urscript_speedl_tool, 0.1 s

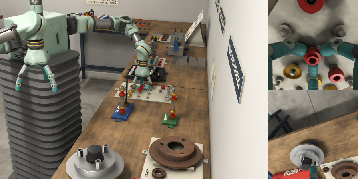R -356 493 1137, 0 100 0, 88 0 47, 142, tips 0 -82 147, 71 41 147, -71 41 147. L 69 770 1758, 0 100 0, 89 0 -46, 23, tips 0 19 133, 17 -10 133, -17 -10 133. Base. Camera 776, 1 40 91, 100 -3 0

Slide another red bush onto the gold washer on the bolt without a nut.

speedl(in_tool([0.000, 0.000, 0.000, 0.00, 0.00, 0.00]), a=5) # right
rq_move(0) # right
set_thumb([0.000, 0.000, 0.000]) # right
set_index([0.000, 0.000, 0.000]) # right
set_middle([0.000, 0.000, 0.000]) # right
speedl(in_tool([0.000, 0.000, 0.000, 0.00, 0.00, 0.00]), a=5) # left
rq_move(244) # left
set_thumb([0.000, -0.064, -0.028]) # left
set_index([-0.073, 0.042, -0.047]) # left
set_middle([0.074, 0.041, -0.048]) # left
set_base([0.000, 0.000, 0.00])
